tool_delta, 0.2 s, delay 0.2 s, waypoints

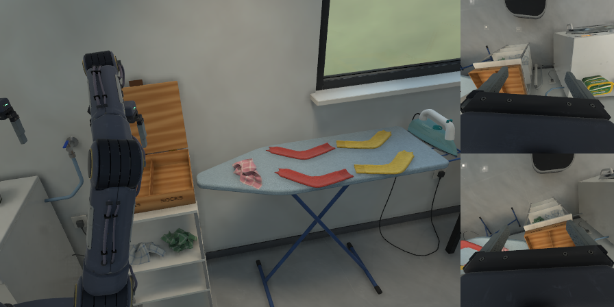R -336 448 801, 0 100 0, -100 0 2, 110. L -691 425 825, 0 100 0, -100 0 2, 110. Base. Camera 1745, -4 53 85, 100 7 0

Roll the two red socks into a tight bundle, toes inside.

R500499500500500500500 L500499500500500500500 B528420510
